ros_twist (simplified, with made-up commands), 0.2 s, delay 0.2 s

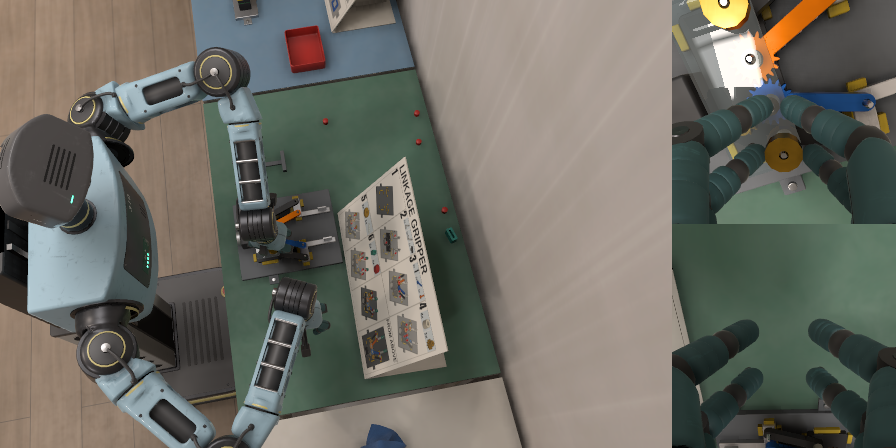R 404 -191 110, 0 -2 -100, -100 1 0, 30, tips 18 -23 131, 19 23 131, -19 23 131, -19 -23 131. L 363 33 64, 6 18 -98, 94 -34 0, 4, tips 19 5 131, 19 -15 131, -19 -20 131, -19 20 131. Base. Camera 444 -463 1371, 5 36 -93, 98 -18 -2

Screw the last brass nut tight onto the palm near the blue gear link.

right_twist: {linear: {x: 0.000, y: 0.000, z: 0.000}, angular: {x: 0.00, y: 0.00, z: 0.00}}
right_gripper: {position: 0.030}
right_thumb: {thumb_x: 0.000, thumb_y: 0.000, thumb_z: 0.000}
right_index: {index_x: 0.000, index_y: 0.000, index_z: 0.000}
right_middle: {middle_x: 0.000, middle_y: 0.000, middle_z: 0.000}
right_ring: {ring_x: 0.000, ring_y: 0.000, ring_z: 0.000}
left_twist: {linear: {x: 0.016, y: -0.010, z: 0.003}, angular: {x: -0.01, y: -0.01, z: -1.17}}
left_gripper: {position: 0.000}
left_thumb: {thumb_x: 0.000, thumb_y: 0.012, thumb_z: 0.016}
left_index: {index_x: 0.000, index_y: -0.022, index_z: 0.023}
left_middle: {middle_x: 0.000, middle_y: -0.043, middle_z: 0.017}
left_ring: {ring_x: 0.000, ring_y: 0.053, ring_z: 0.020}
cmd_vel: {linear: {x: 0.000, y: 0.000}, angular: {z: 0.00}}
